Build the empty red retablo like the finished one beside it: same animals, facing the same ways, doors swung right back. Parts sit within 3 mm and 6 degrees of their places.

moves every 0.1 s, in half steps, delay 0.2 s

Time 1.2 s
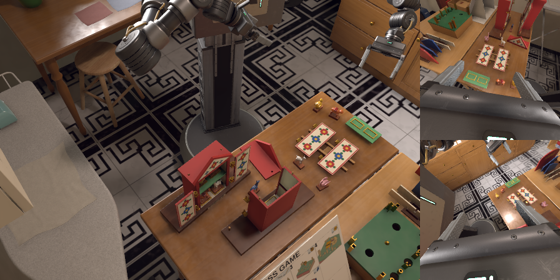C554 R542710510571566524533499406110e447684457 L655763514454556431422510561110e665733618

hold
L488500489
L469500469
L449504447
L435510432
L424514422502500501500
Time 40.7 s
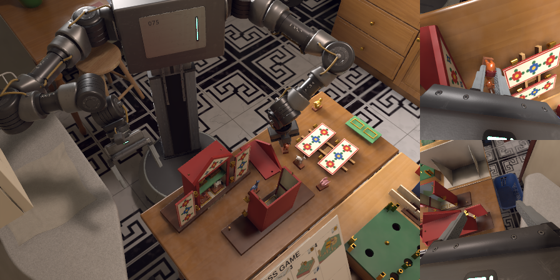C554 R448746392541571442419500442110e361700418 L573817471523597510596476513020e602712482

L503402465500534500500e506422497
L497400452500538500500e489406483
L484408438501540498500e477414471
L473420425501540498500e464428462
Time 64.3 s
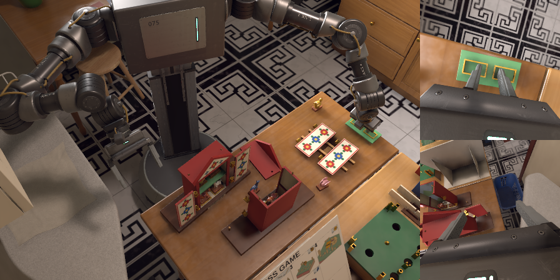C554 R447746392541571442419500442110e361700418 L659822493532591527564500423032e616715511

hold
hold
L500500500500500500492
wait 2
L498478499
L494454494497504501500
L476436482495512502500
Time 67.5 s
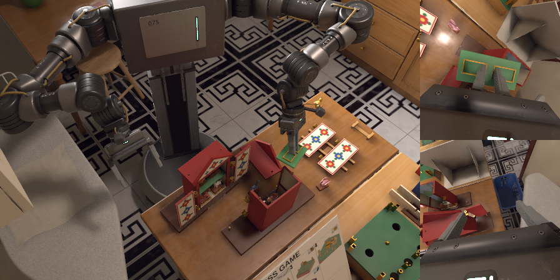C554 R447746392541571442419500442110e361700418 L560763420505585448442460429019e606686487

L433508436490530501500
L465534451492520502500
L498556467
L516566479
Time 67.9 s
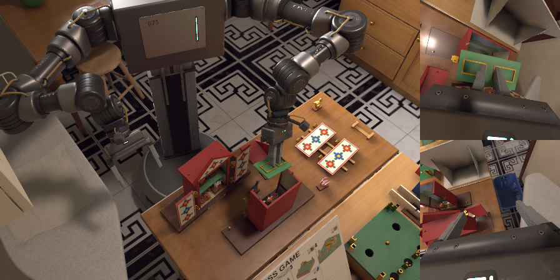C554 R447746392541571442419500442110e361700418 L546764407493582443430455445019e601690479

L521566482e502540501
L519554483e497532501
L513536484
L508522490
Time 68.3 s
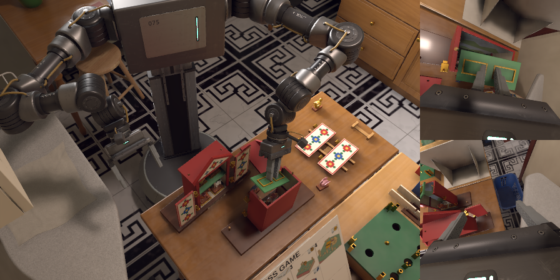C554 R448746392541571442419500442110e361700418 L548776403493581442430455445019e601699479

L506512497
L504508497
L504506497
hold
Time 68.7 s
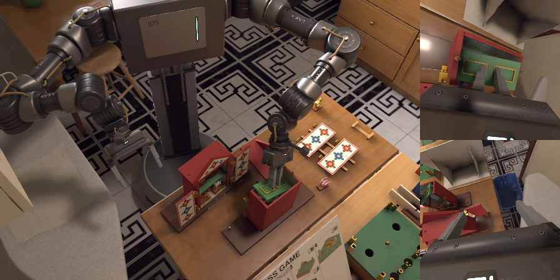C554 R447746392541571442419500442110e361700418 L550780401493581442430455445019e601701479

hold
hold
L503500499
L505502496
L506504494
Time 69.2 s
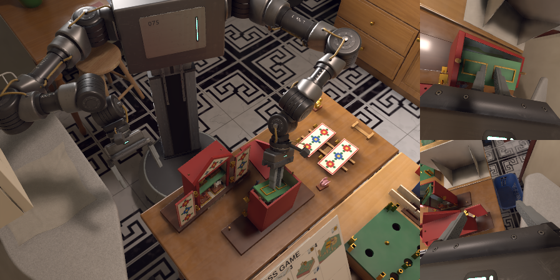C554 R447746392541571442419500442110e361700418 L550781401493581442430455445019e601702479

L507504492
L507504492501500498500
L505504496503500495500
L501508498508500490500
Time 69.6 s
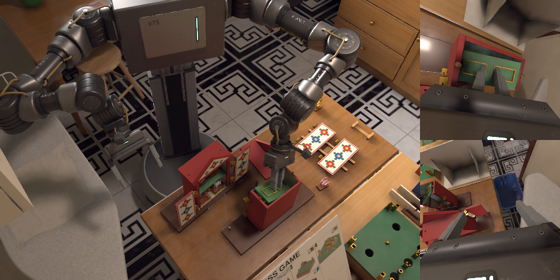C554 R447746392541571442419500442110e361700418 L552782399493581442430455445019e600702479

L498510499511500488500
L497510496512500486500
L496510498511500483500
L498510499511500483500
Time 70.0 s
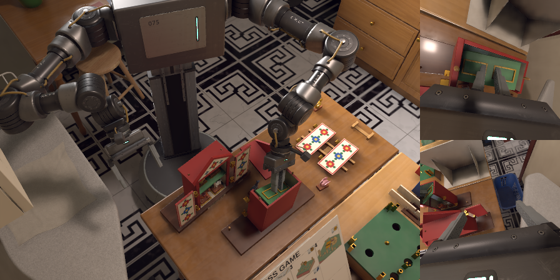C554 R447746392541571442419500442110e361700418 L552784399499585448426464443019e596701473

L500510500510500485500
L500510500509500487500
L500510500509500489500
L500512500507500492500
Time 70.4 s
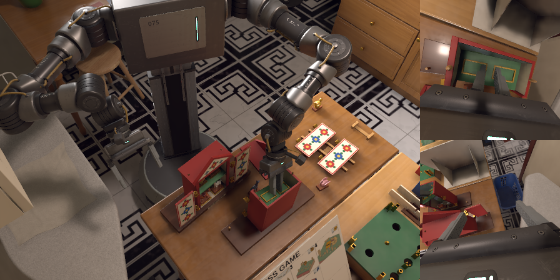C554 R447746392541571442419500442110e361700418 L552786399508588454423476441019e589699467

L500512500507500492500
L499512502507500492500
L498510499507500492500
L498510499507500492500
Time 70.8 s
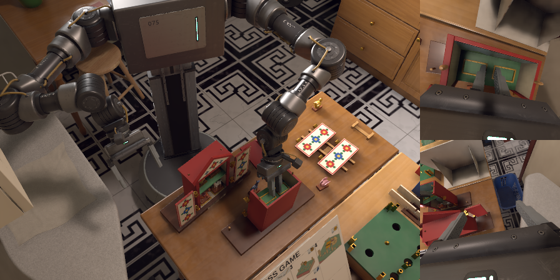C554 R447746392541571442419500442110e361700418 L552788399514590458422484439019e585700463

L500512500504500493500
L499512502503500495500
L500512500502500496500
L500510500504500497500
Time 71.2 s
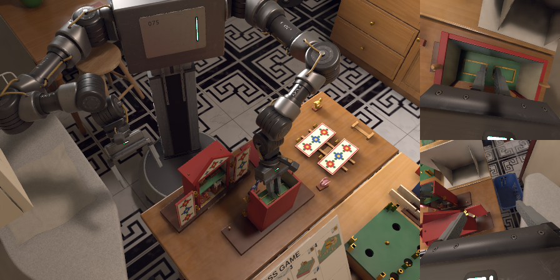C554 R447746392541571442419500442110e361700418 L551791399518591461421490439019e581701461

L500510500504500497500
L500510500502500496500
L500510500502500496500
L499512502502500496500
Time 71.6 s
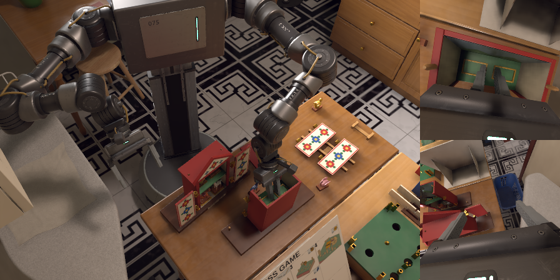C554 R447746392541571442419500442110e361700418 L551793398520591463421492439019e579702459

L499512502502500496500
L500512500502500496500
L500510500
L500510500502500496500
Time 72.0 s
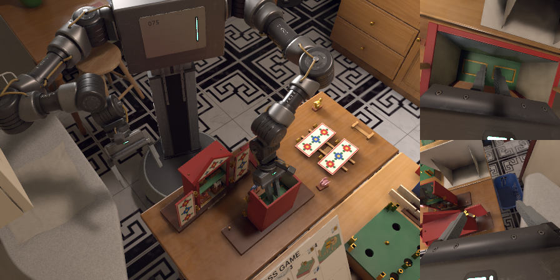C554 R447746392541571442419500442110e361700418 L551795399522591464421495439019e577703458

L500510500502500496500
L500510500504500497500
L500510500504500497500
L500508500502500496500
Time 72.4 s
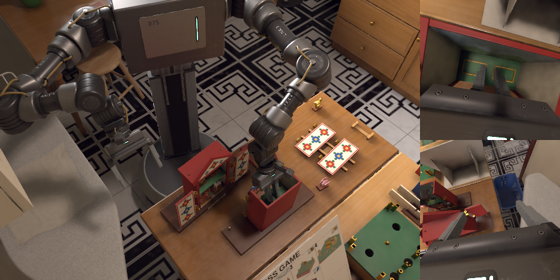C554 R447746392541571442419500442110e361700418 L551797398524591466421498439019e575705457

hold
hold
hold
L499500502500500500511
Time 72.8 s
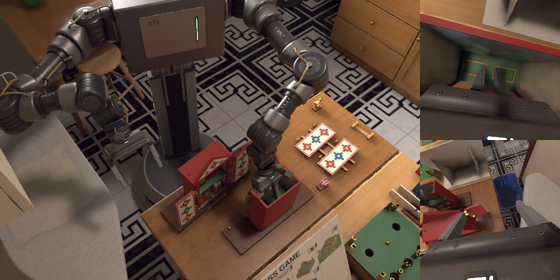C554 R447746392541571442419500442110e361700418 L551799398525591467421500439019e574705456

hold
hold
L500500500
hold
hold
